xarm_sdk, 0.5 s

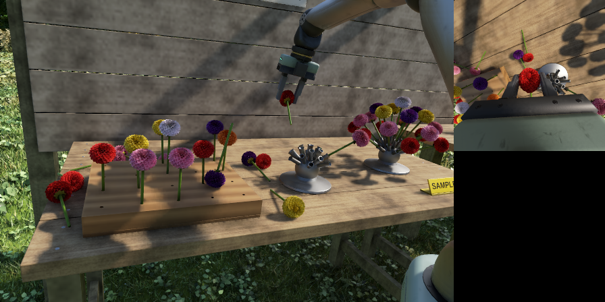R 538 -363 240, 21 0 -98, -79 -59 -17, 43. Base. Camera 205 537 349, 49 -82 -30, -84 -53 8
arm.set_servo_cartesian([537.6, -362.8, 239.6, -170.4, -7.2, -54.5])
arm.set_gripper_position(328)
base.move(0.0, 0.0, 0.0)

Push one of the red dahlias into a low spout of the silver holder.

arm.set_servo_cartesian([513.0, -476.6, 171.9, -171.1, -8.1, -63.8])
arm.set_gripper_position(302)
